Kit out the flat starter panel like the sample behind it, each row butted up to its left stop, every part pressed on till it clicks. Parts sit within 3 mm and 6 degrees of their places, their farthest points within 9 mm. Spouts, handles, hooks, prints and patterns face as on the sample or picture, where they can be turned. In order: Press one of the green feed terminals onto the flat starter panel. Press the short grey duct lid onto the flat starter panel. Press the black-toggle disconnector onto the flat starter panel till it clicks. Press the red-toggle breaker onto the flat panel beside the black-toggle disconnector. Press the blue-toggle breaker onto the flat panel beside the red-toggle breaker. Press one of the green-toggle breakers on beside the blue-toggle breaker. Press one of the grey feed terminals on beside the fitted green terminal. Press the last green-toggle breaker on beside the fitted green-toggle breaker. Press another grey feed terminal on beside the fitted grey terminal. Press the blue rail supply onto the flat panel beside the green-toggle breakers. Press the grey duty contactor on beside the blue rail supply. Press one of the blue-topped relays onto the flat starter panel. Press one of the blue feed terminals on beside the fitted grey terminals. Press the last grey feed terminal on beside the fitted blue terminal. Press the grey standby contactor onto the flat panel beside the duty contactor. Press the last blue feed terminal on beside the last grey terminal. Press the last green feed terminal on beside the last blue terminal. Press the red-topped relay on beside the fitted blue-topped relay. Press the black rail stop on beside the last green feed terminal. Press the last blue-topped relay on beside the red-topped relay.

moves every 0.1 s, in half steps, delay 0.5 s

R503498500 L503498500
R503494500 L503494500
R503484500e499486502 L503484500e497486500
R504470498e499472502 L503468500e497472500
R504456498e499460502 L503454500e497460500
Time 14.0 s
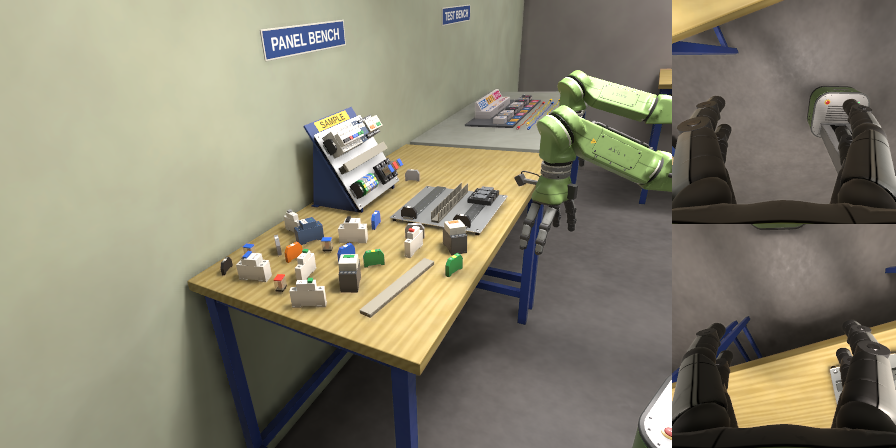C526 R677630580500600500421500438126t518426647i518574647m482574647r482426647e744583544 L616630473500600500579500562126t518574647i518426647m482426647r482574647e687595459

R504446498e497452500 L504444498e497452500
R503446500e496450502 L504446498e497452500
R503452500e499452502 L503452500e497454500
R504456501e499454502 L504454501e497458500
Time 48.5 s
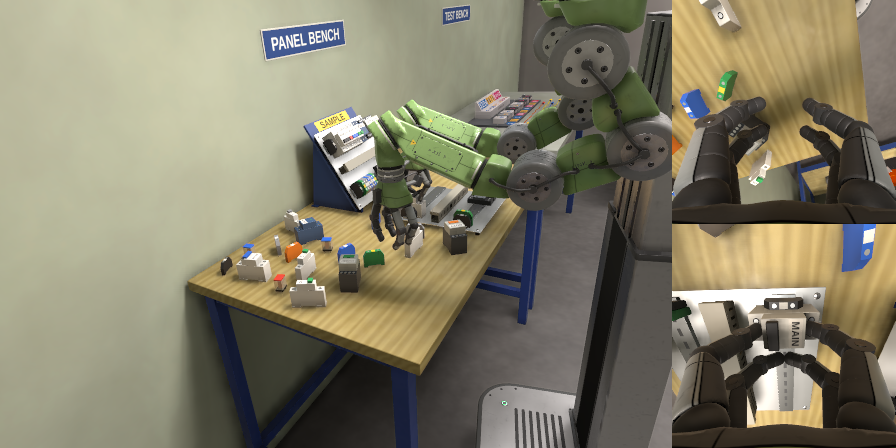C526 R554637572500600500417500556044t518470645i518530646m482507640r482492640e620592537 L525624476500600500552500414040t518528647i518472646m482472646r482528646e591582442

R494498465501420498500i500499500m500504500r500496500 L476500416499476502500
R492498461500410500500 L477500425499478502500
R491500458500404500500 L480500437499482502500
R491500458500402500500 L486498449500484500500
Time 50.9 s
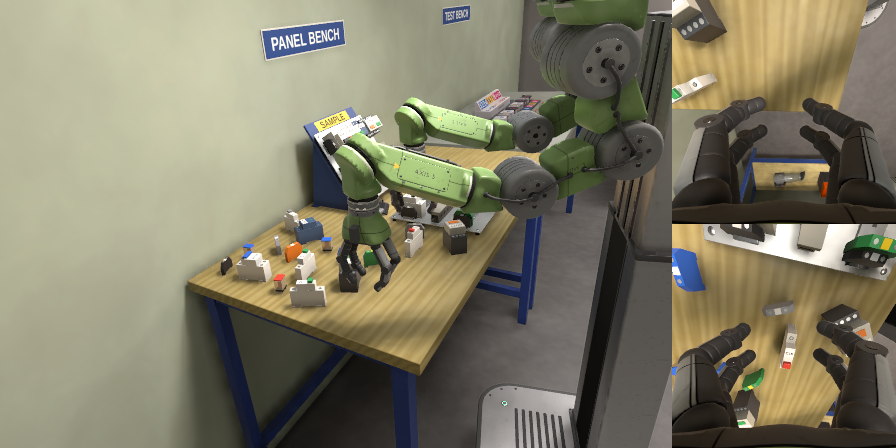C526 R548628529500600500596500470073t518455646i518544647m482544646r482456646e623582528 L508624436500600500583500444040t518528647i518472646m482472646r482528646e583582435

R502512471499432502500e498504496
R503518480499452502500e501506496
R503518490500472500500e501506498
R501512496500486500500e498504499
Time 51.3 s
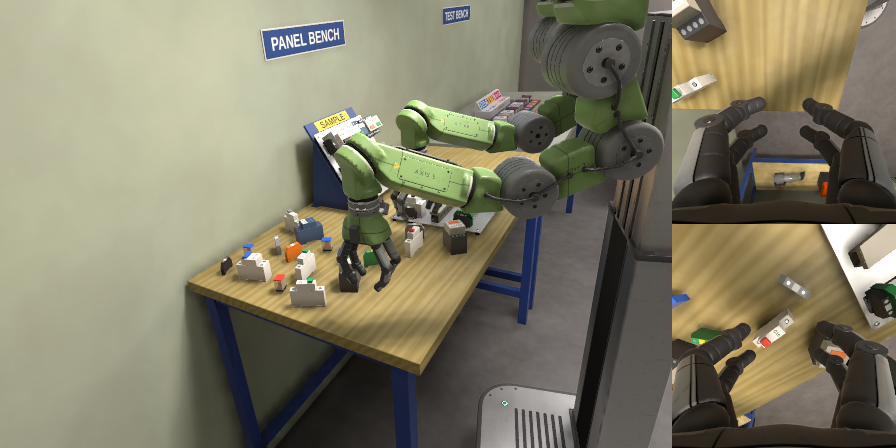C526 R548628520500600501592500539073t518455646i518544647m482544646r482456646e623582526 L508624436500600500583500444040t518528647i518472646m482472646r482528646e583582435

Re500504500
hold
hold
hold
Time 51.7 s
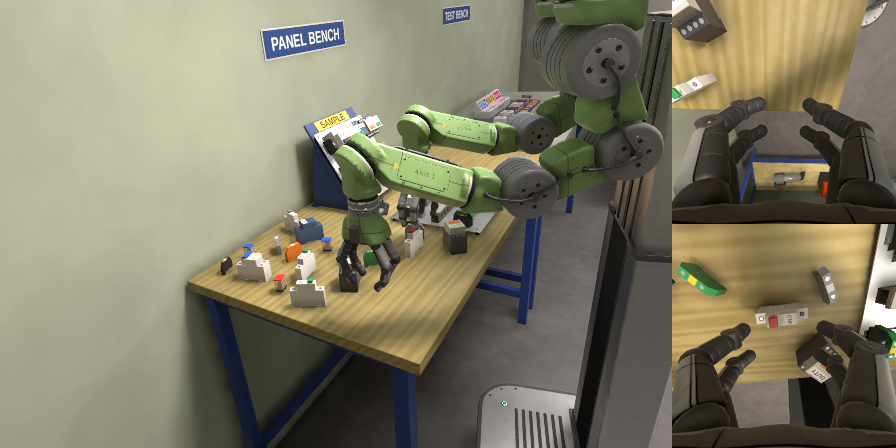C526 R548630514500600500562500578073t518455646i518544647m482544646r482456646e622582525 L508624436500600500583500444040t518528647i518472646m482472646r482528646e583582435

hold
hold
R503500502
hold
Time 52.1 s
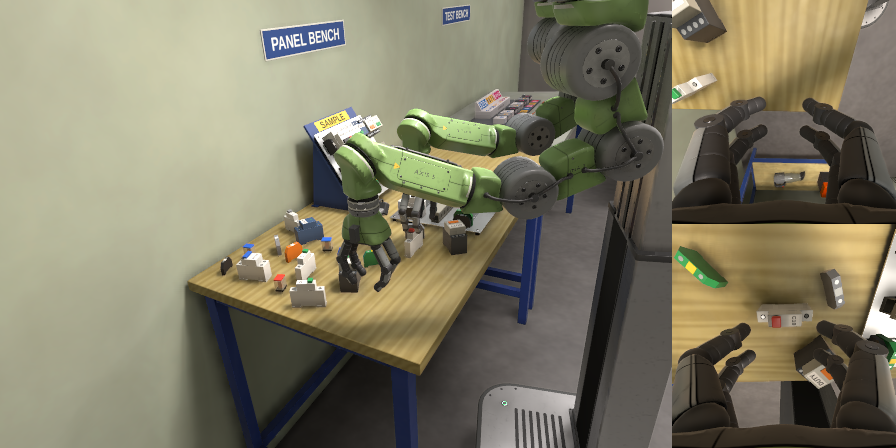C526 R547632513500600500557500582073t518455646i518544647m482544646r482456646e622583525 L508624436500600500583500444040t518528647i518472646m482472646r482528646e582582435

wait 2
R502524501t500506500i500494500m500494500r500506500
R503548502499500502500t500512500i500489500m500489500r500511500
R504548501t500512500i500488500m500488500r500512500
R504528501t500512500i500488500m500488500r500512500
R502510501t500511500i500488500m500488500r500512500
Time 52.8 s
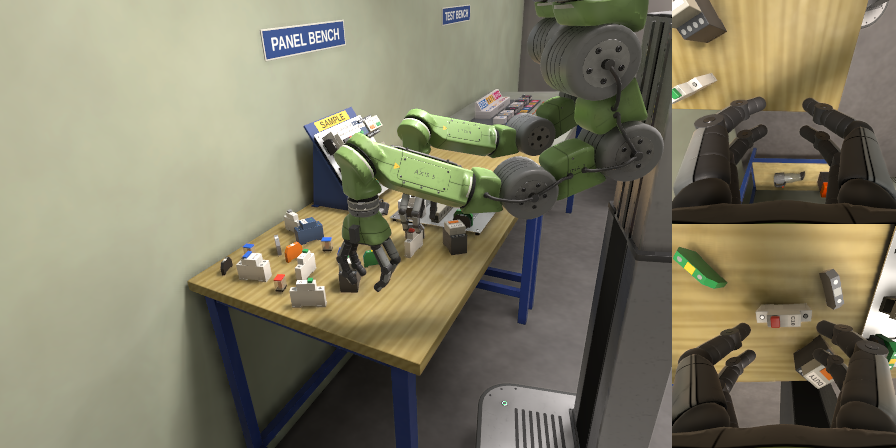C526 R547632513500600500557500582073t518455646i518544647m482544646r482456646e622583525 L508624436500600500583500444040t518528647i518472646m482472646r482528646e582582435

Rt500511500i500488500m500488500r500512500
Rt500498500i500501500m500488500r500512500
Rt500516494i500475491m500479492r500521492
Rt500533485i500453475m500461477r500539477
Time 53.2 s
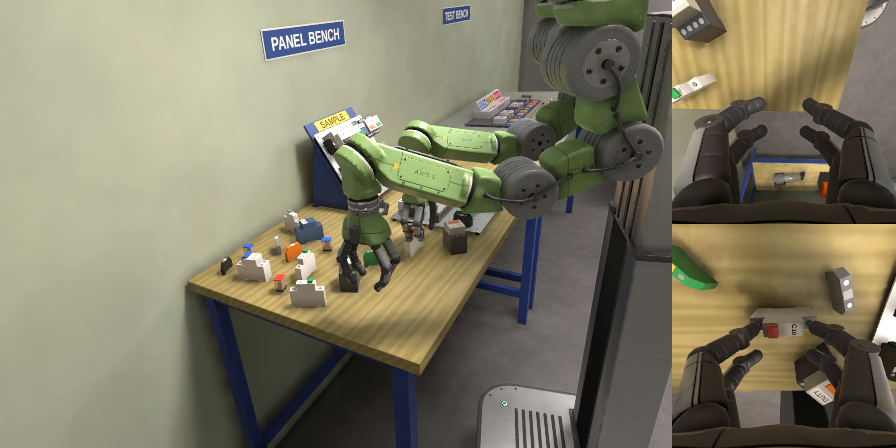C526 R548640514500600500557500582051t518467646i518534647m482534646r482466646e623587525 L508624436500600500583500444040t518528647i518472646m482472646r482528646e582582435

R503496500t501545474i500441458m500455462r500545462
R503486500i500442459m500467473r500534473
R503468500t500545473i500440457m500465473r500535473
R502440501m500466474
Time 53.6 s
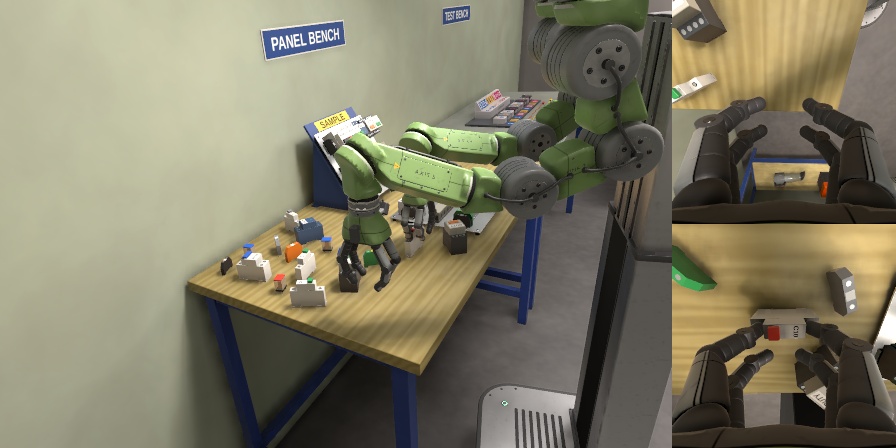C526 R548640514500600500557500582042t518472647i518530647m482519646r482481646e624587525 L508624436500600500583500444040t518528647i518472646m482472646r482528646e583582435

R502414501t499544474
R502400501e482464497
R503404500e480470497
R503426500e482476497
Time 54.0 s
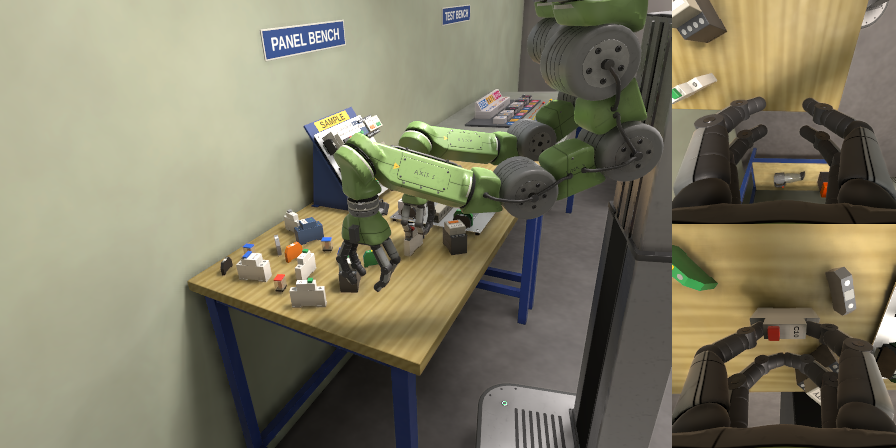C526 R548639514500600500557500582037t519475645i518528646m482504638r482495638e624587525 L508624436500600500583500444040t518528647i518472646m482472646r482528646e582582435

R503452500e485482496 L502498501
R502478501e490492497
R502492501e494496498
R503498500e497498498
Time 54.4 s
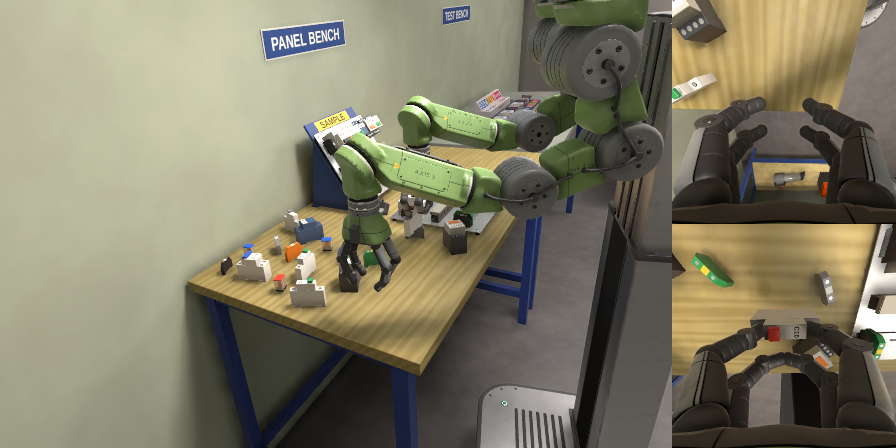C526 R548622514499600500557501582037t518475645i518528646m482505639r482496639e622581525 L508624436500600500583500444040t518528647i518472646m482472646r482528646e583582435

Re498498499
hold
hold
B501500499
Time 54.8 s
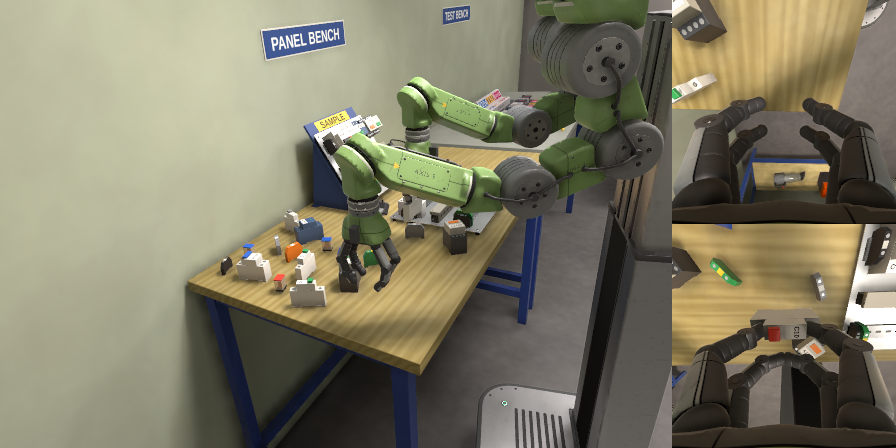C526 R548613514499600500557500582037t518475645i518528646m482505639r482496639e620578525 L508624436500600500583500444040t518528647i518472646m482472646r482528646e583582435

B503498492
B508496480
B515492464
B521489449
B525486438
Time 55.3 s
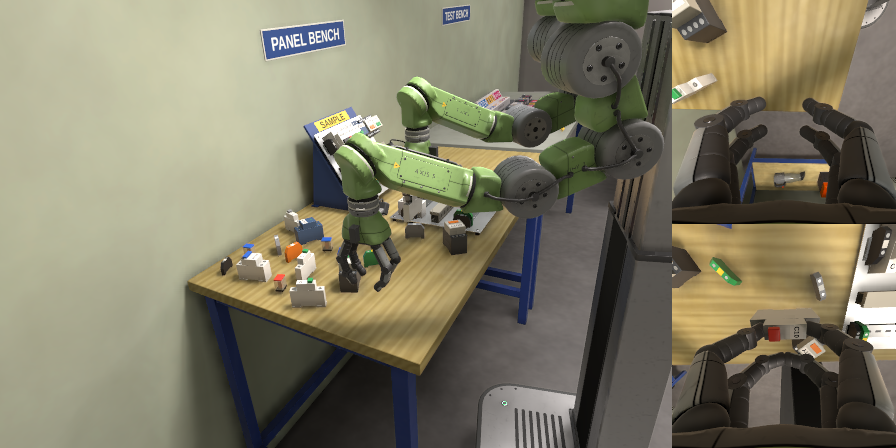C526 R548613514500600500557500582037t518475645i518528646m482505639r482496639e619577525 L508624436500600500583500444040t518528647i518472646m482472646r482528646e583582435

B528484430
B530482425
B530481423
B529482425
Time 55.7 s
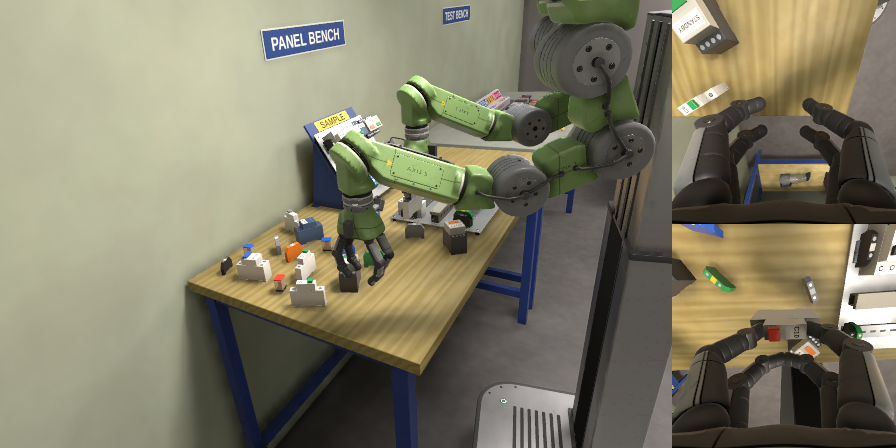C526 R548613520499600500561500579037t518475645i518528646m482505639r482496639e620577528 L504624445500600500580500439040t518528647i518472646m482472646r482528646e578582440

B527484430
B524486438
B519489450
B514492464
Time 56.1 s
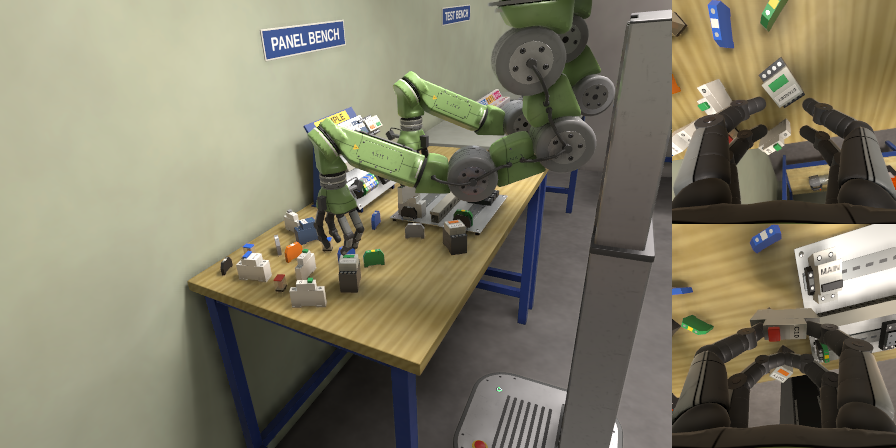C526 R550614548500600500575500566037t518475645i518528646m482505639r482496639e622577541 L493624483500600500566500425040t518528647i518472646m482472646r482528646e565582463

B508496479
hold
hold
hold
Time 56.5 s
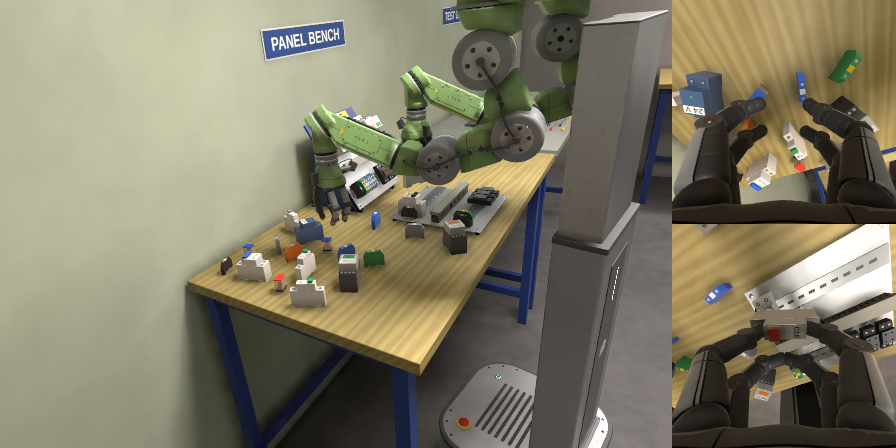C526 R559613575500600500587501549037t518475645i518528646m482505639r482496639e628577553 L490624523500600500550500413040t518528647i518472646m482472646r482528646e556582488

hold
hold
hold
hold
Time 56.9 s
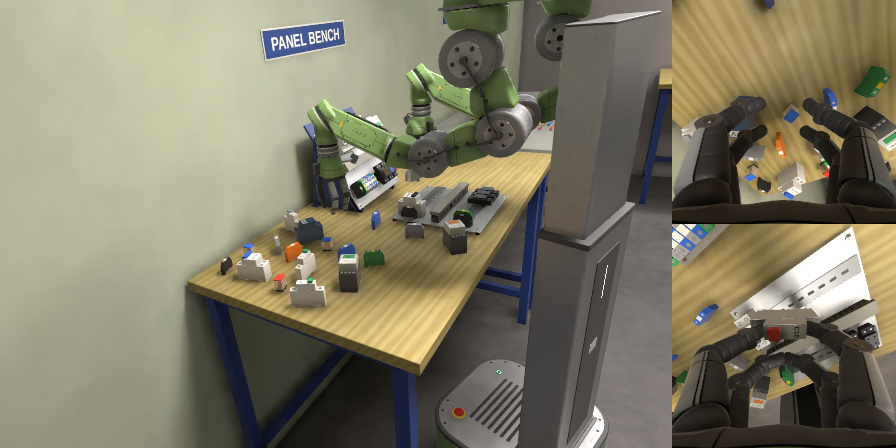C526 R563614584499600500590501543037t518475645i518528646m482505639r482496639e631577557 L491624537500600499544500410040t518528647i518472646m482472646r482528646e555582498

hold
hold
R502498497500502500500 L502498497t500503500i500498500m500498500r500503500
R501498498500508500500 L498498496t500508500i500492500m500492500r500508500
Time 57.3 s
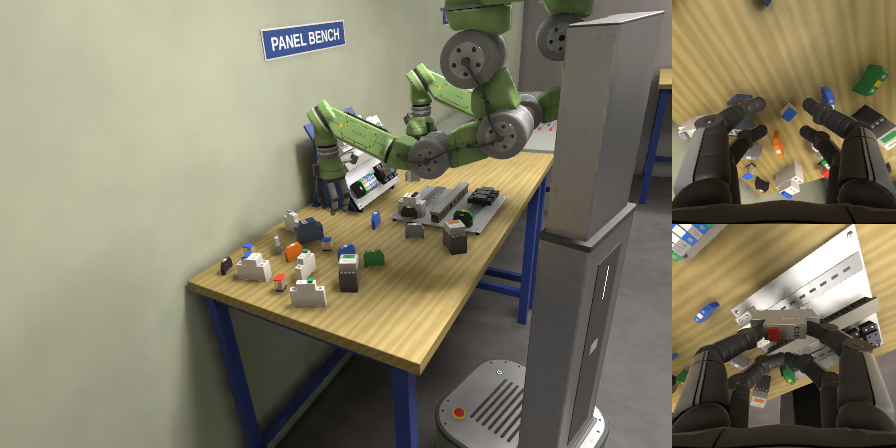C526 R563613583500600500590500543037t518475645i518528646m482505639r482496639e631577557 L490624535500600500544500410040t518528647i518472646m482472646r482528646e554582498

R500498500500522500500 L492498494500496500500t500513500i500487500m500487500r500513500
R500498500500538500500 L486500489500492500500t500513500i500486500m500486500r500514500
R501498498500558500500 L475500481500488500500
R501498496500576500500 L463498472500486500500
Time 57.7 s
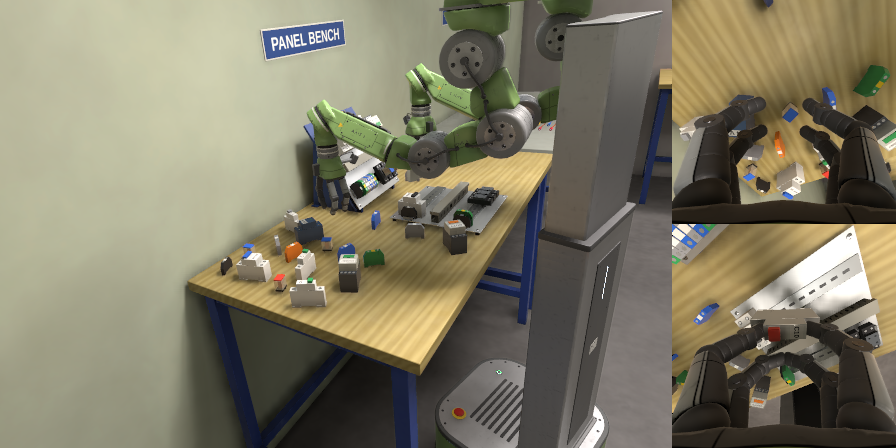C526 R563613583500600500590500543037t518475645i518528646m482505639r482496639e631577557 L490624536500600500544500410040t518528647i518472646m482472646r482528646e554582498

R499500494500590500500 L452496464500480500500
R498498493500596500500 L443498456499476502500
R498498493500598500500 L432498451500472503500
R499498494500600500500 L427498447500472503500
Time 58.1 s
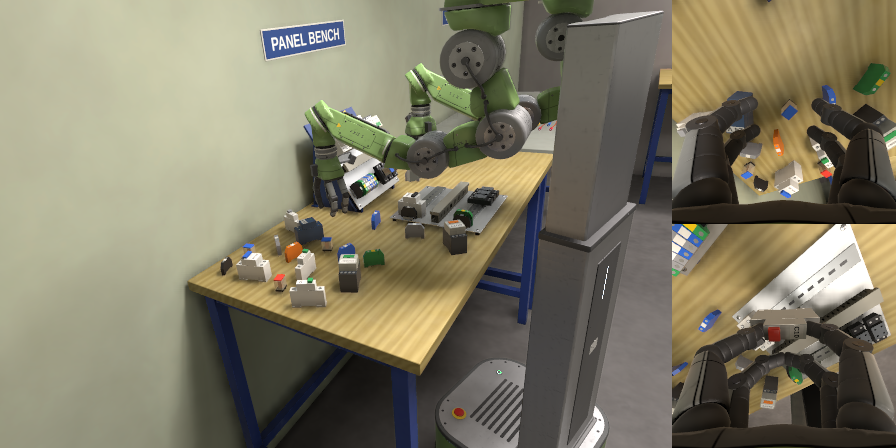C526 R563613583500600500596500529037t518475645i518528646m482505639r482496639e630578558 L489624535500600500546500411064t518540647i518460647m482461646r482539646e553581498

R498498496500602500500 L424498445500470500500
R498498496500602500500 L424498445500470500500
R499500494500602500500 L424498445500468503500e436490492
R499500494500600500500 L424498445500468503500
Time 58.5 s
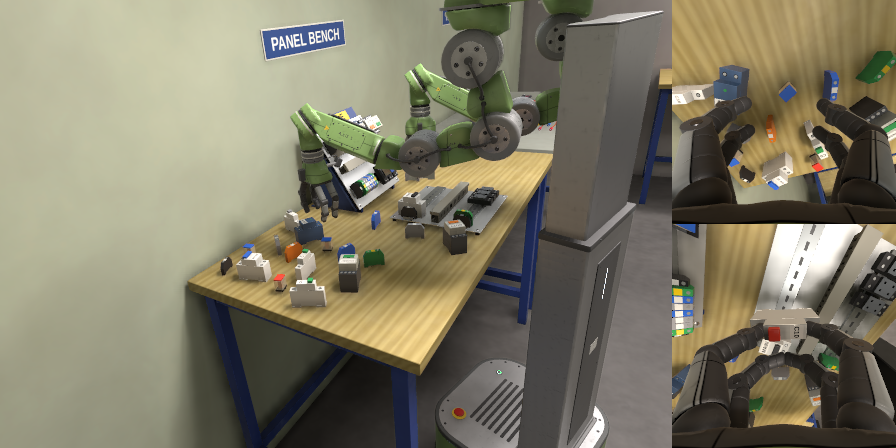C526 R562613583500600500596500470037t518475645i518528646m482505639r482496639e630579558 L479624528501600500558499418072t518544647i518456646m482456646r482544646e547580498

R501498496500600500500 L426498446499470502500
R499496494500602500500 L424498447499470502500
R499500494498602499500 L430506450499472504500
R499500494498600499500 L437514454499474504500
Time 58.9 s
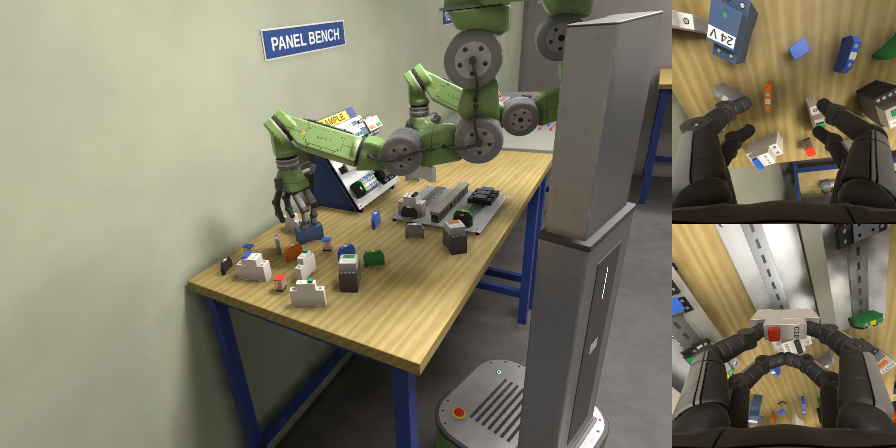C526 R561613582500600500553500415037t518475645i518528646m482505639r482496639e629579557 L463624517501600500573499432072t518544647i518456646m482456646r482544646e535577497

R501498496500600500500 L446520462500478503500
R501498496500602500500 L456522469500482503500
R499498494500602500500 L470522477499488502500
R499498494500602500500 L482518484499492502500
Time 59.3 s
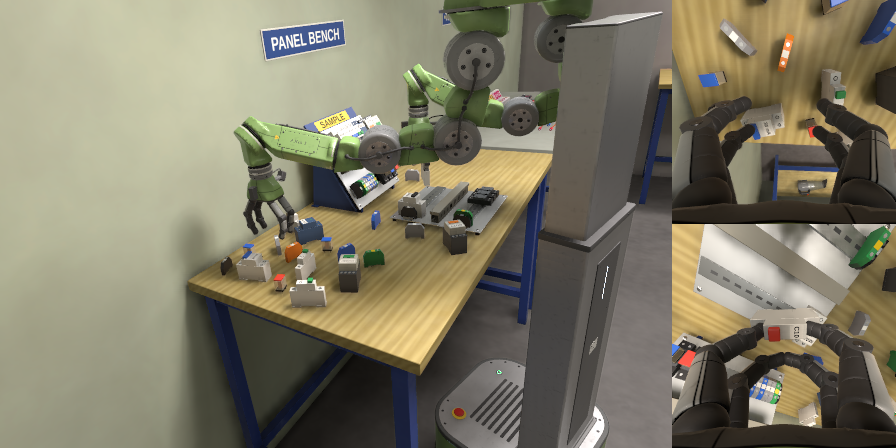C526 R561613581500600501484500401037t518475645i518528646m482505639r482496639e629579557 L447625506502600500586499450072t518544647i518456646m482456646r482544646e522573494

R500498497500600500500 L492510494
R500498497499600502500 L498504499500498503500
R501498496499596502500
R501498496500586500500 L503498500
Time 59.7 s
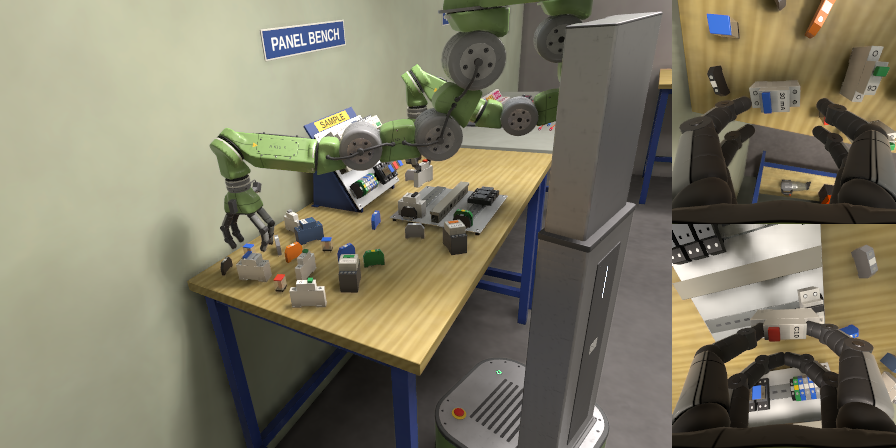C526 R560613580500600500423500436037t518475645i518528646m482505639r482496639e628579557 L434629498501600501593500464072t518544647i518456646m482456646r482544646e511569491

R500500497500568500500
R500502497500550500500
R501508498500532500500
R504512498502516501500
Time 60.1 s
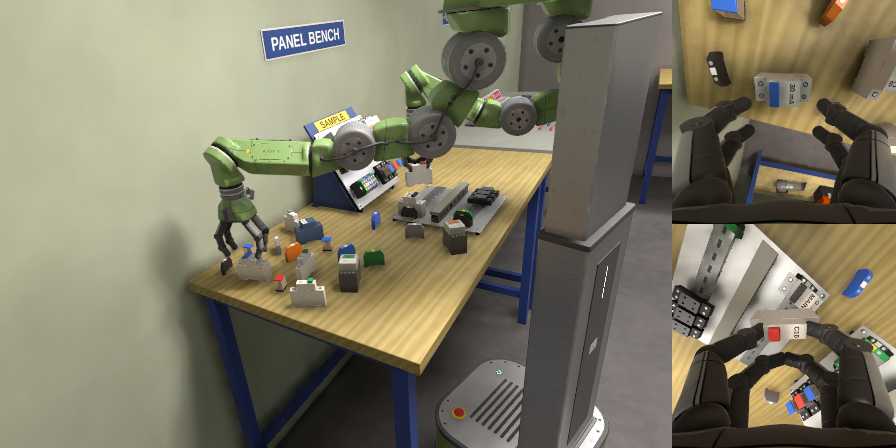C526 R559613579500600500400500502037t518475645i518528646m482505639r482496639e628578557 L431632496500600500595500468072t518544647i518456646m482456646r482544646e509569490

hold
R503502500
hold
hold
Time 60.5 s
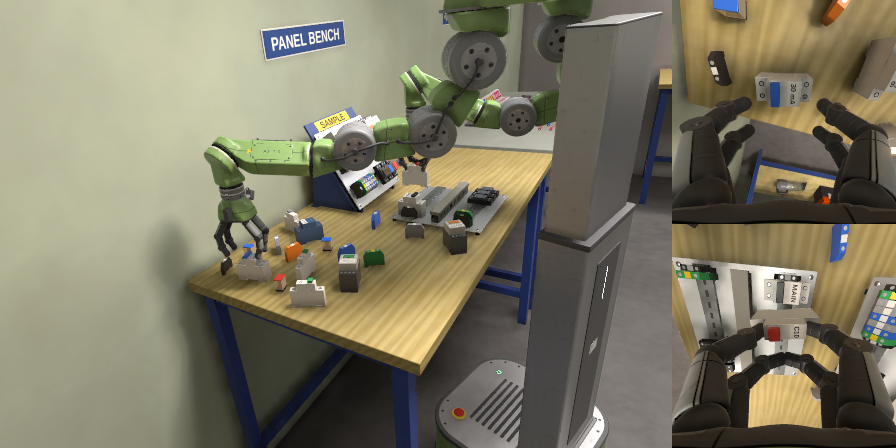C526 R558614578500600500413500550037t518475645i518528646m482505639r482496639e627579557 L431632496500600500595500468072t518544647i518456646m482456646r482544646e509569490

hold
R506522499500502500500e503506500 Le497496500
R506546499
R506560499e511528496
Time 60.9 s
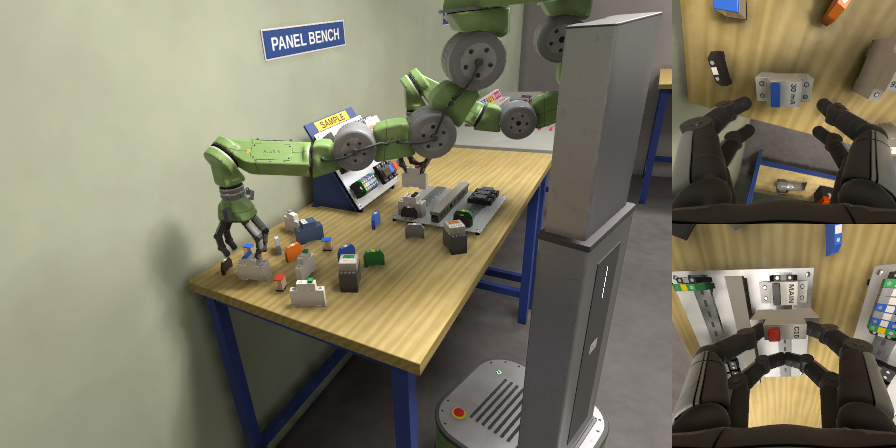C526 R558616578500600500417500556037t518475645i518528646m482505639r482496639e627581557 L431632496500600500595500468072t518544647i518456646m482456646r482544646e509569490

R503558500499500502500
R503558500
R503556500
R501542498
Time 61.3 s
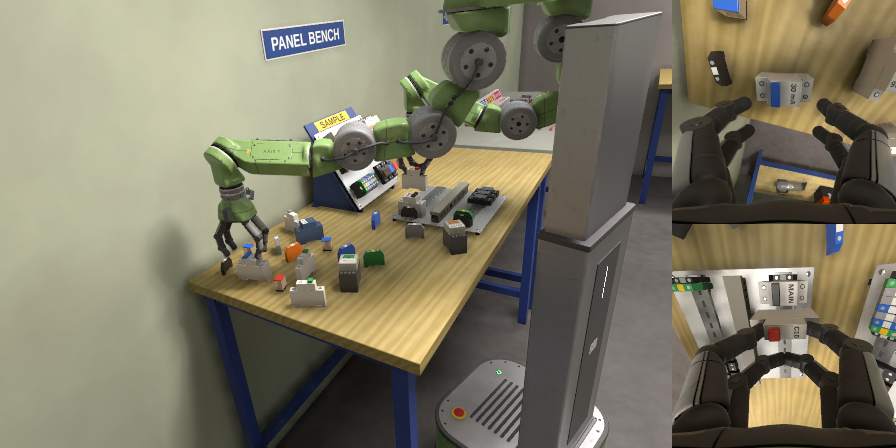C526 R558619578500600500418500557037t518475645i518528646m482505639r482496639e628581557 L431632496500600500595500468072t518544647i518456646m482456646r482544646e509569490

R501526496t501544475i499439456m500465472e501508498
R501518496e501496498 Le497506500
R502522497
R502528497
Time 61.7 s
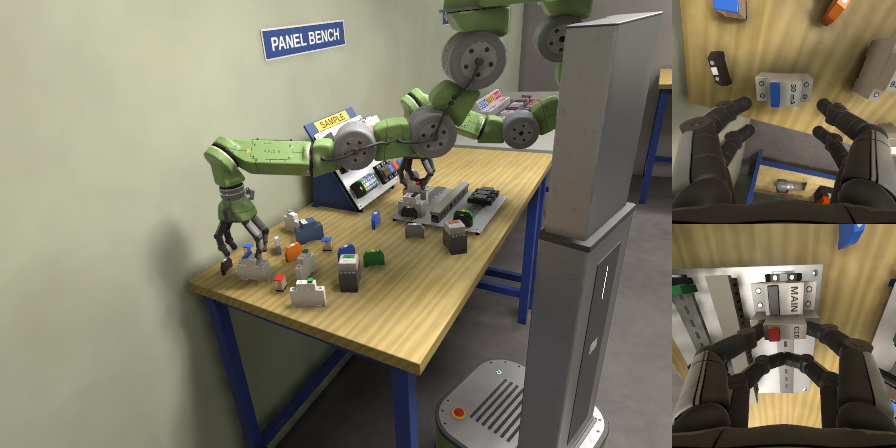C526 R558631578500600500418500557037t518475645i518528646m482505639r482496639e630588556 L431632496500600500595500468072t518544647i518456646m482456646r482544646e509569490

R502534497t500544474i500440457
R502536497
hold
Ri500441459
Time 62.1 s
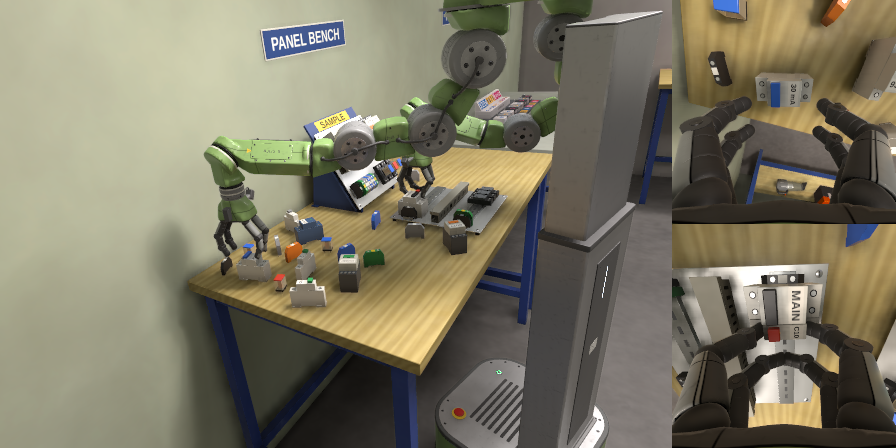C526 R558636578500600500418500557037t518475645i518528646m482505639r482496639e630590556 L431632496500600500595500468072t518544647i518456646m482456646r482544646e509569490

hold
R505528496t500536485i500452475m500472481r500528481 L499504502t500497500i500503500m500503500r500497500
R504514495t500513497i500481495m500489495r500511495 L499528504t500492500i500509500m500509500r500491500
R504500495t500499500i500500501m500499500r500501500 L498550506498498499500t500488500i500512500m500512500r500488500
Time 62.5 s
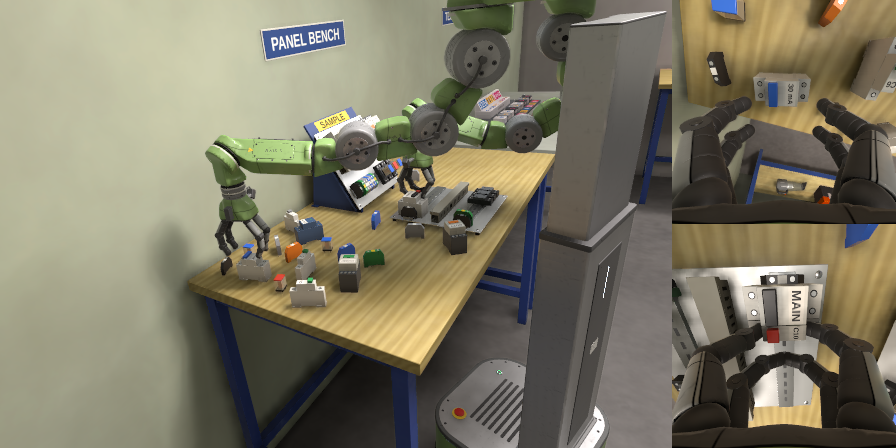C526 R558637578498600499418498557037t518474644i518527645m482505639r482496639e630591556 L432631496499600500595501468072t518544647i518456646m482456646r482544646e509569491

R504498495t500499500i500500501m500501500r500499500 L499548504t500488500i500512500m500512500r500488500
Rt500499500i500501500m500501499r500499499 L502526501t500488500i500512500m500512500r500488500
Rt500499500m500501499r500499499 L504506498t500488500i500512500m500512500r500488500
R505498496t500495500i500506500m500508501r500492501 Lt500501500i500512500m500512500r500488500
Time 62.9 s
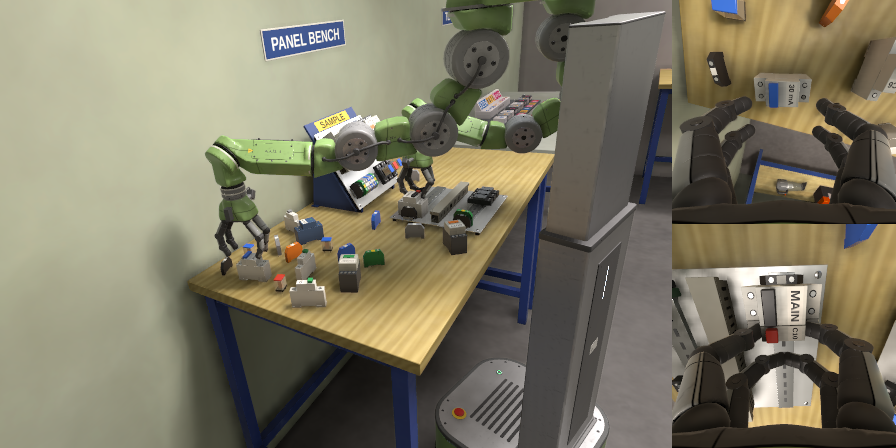C526 R558637578498600499418499557037t518473644i518527644m482505639r482495640e631591556 L432632496499600500595501468069t518542647i518457646m482457646r482543646e509570491

R504494498t501491502i500508501m500519505r500481505 Lt500498499i500503499m500501500r500499500
R503486500t501493502i500509501m500522505r500477505 Lt500480493i500527490m500521491r500479491
R503470502t500498501i500504501m500518504r500482504 Lt500461482i500545474m500540475r500460475
R505454504t500502501i500499501m500511502r500489502 Lt500453472i500557458m500549462r500451462
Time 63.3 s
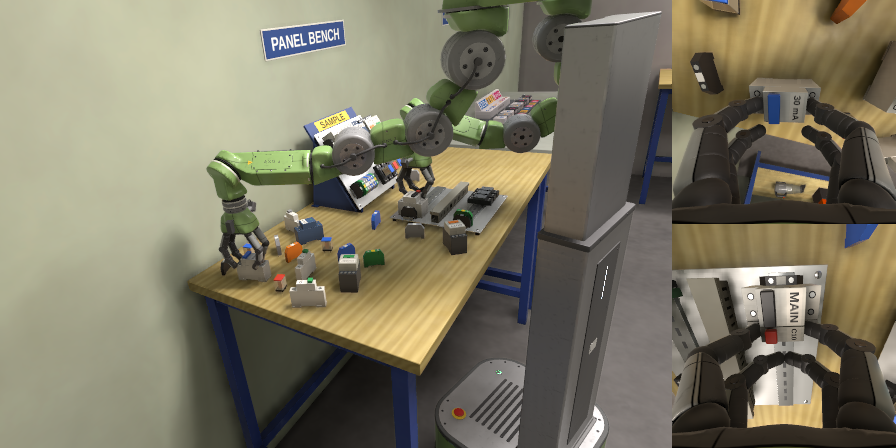C526 R557637578499600500418500557043t518470644i518528645m482507640r482493640e631591556 L431641497501600500595499469042t518529647i518471647m482472646r482528646e508572491

R507446508t500503500m500506501r500494501 L504484501m500533474r500467474
R510450513 L506466502500502500500t500453472i500559457m500534474r500466475
R516466525500502500500t500501500i500499500 L514434508500510500500t500454473i500560456
R522484537 L527406518500518500500
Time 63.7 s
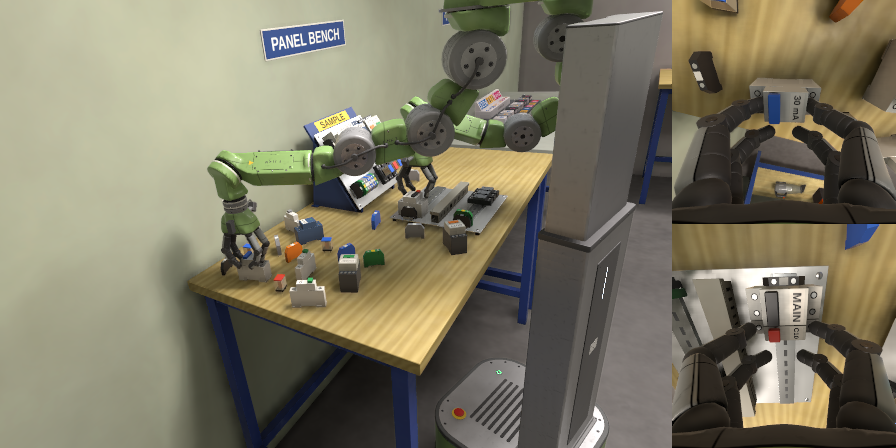C526 R558635577500600500418500557059t518462646i518537646m482526645r482474645e630590556 L431640496500600500595500469039t518528647i518473647m482489642r482512642e508572491

R527494553500502500500 L547394534500534500500
R532498564500504500500 L570402550500550500500
R537500573 L592432567501568498500
R539500580501504498500 L605462577501580498500e573522526
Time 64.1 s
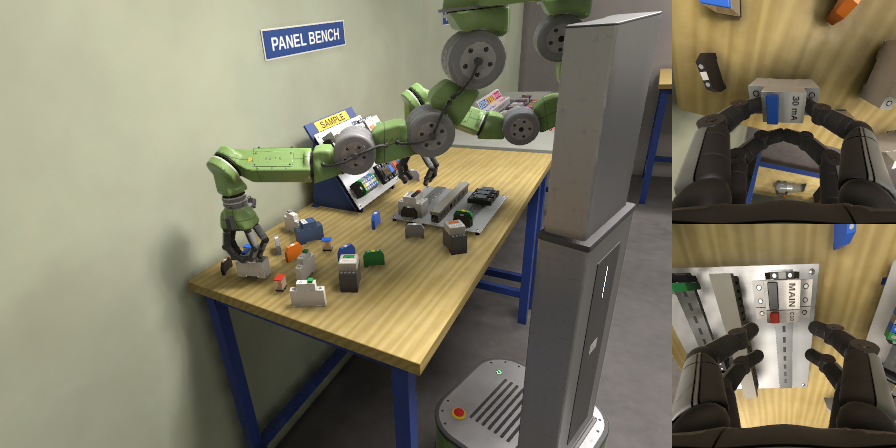C526 R559625579499600500418500557054t518465646i518535647m482534646r482466646e630585557 L431636497500600500595500468037t519526646i518473646m482496639r482505638e509572491

R541500584 L614486582500586497500e578530527
R540500586502504501500 L614496584500588497500
R542500587502504501500 L614500584500590497500
R542500587 L616500586501590496500
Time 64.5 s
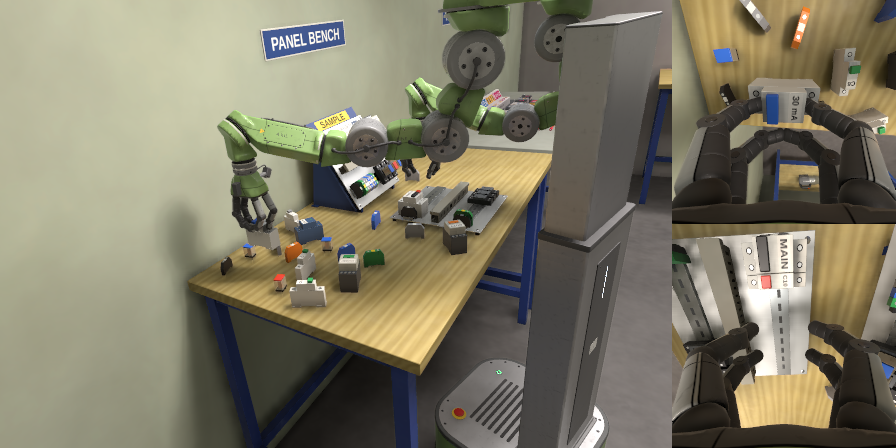C526 R564624591500600499419500559054t518465646i518535647m482534646r482466646e631584559 L442617504499600499582501443037t519526646i518473646m482495639r482504639e516569494

R542498587501504498500 L616498586501588496500
R543498586e493498522 L616498586500588497500e567496508
R543498586502504501500e494490541 L616500586500590497500e539494505
R540498586502504501500 L616500586500590497500e551504509
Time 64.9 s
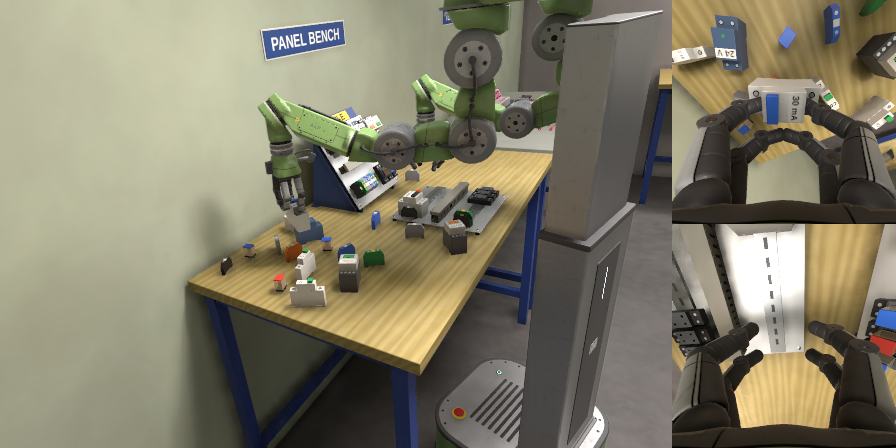C526 R572624608500600499421500561054t518465646i518535647m482534646r482466646e632582563 L464614521499600499536500407037t519526646i518473646m482495639r482504639e533574498

R540500586501504498500 L616502586501588498500
R540500583503504500500 L617500587501588498500
R538498579502504501500 L617498584500590497500
R535498569502504501500 L621498579501590496500
